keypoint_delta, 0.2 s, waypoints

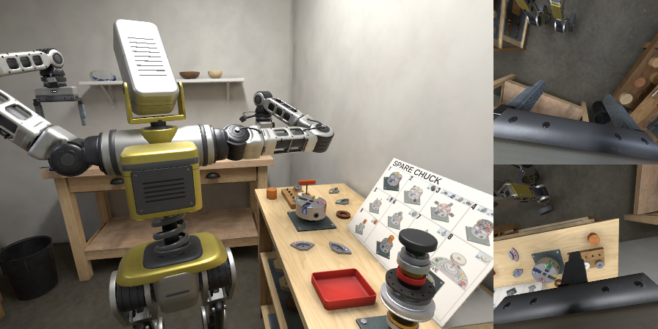R 66 249 1064, 0 100 0, -16 0 99, 0. L -639 98 895, 0 100 0, -95 0 -31, 110. Base. Camera 509, -1 28 96, 100 3 0

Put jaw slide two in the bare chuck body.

R501500499499500500499500500 L501500502500500500500500500 B497500498
